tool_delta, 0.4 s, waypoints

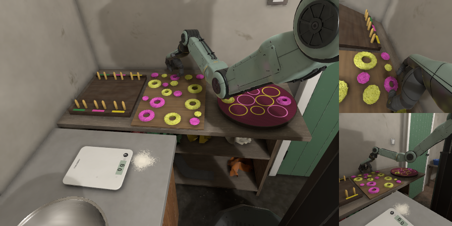R -20 604 1022, 1 100 0, -57 1 82, 33, tips 21 20 133, 21 92 136, 8 52 90, -14 48 80. Base. Camera 642, -5 66 75, 100 8 0

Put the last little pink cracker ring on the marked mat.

R498501524499500500501t500500500i500500500m500500500r500500500
